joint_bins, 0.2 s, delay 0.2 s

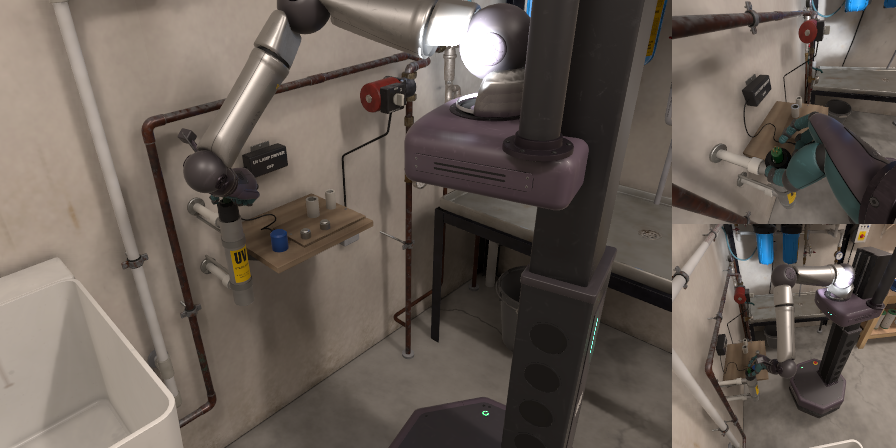R joints -9 80 39 79 80 -88 24, 602 139 178, 65 -16 -75, -20 -98 3, 22, tips 22 18 124, 21 74 125, 6 36 72, -9 33 67, -20 34 62. Torso joints 856. Base. Camera -236 842 663, 54 -70 -47, -81 -58 -6

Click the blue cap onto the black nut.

129 120 131 142 131 124 133 57 128 128 128 128 128 128 128 128 128 128 128 128 128 128 128 128 128 128 128
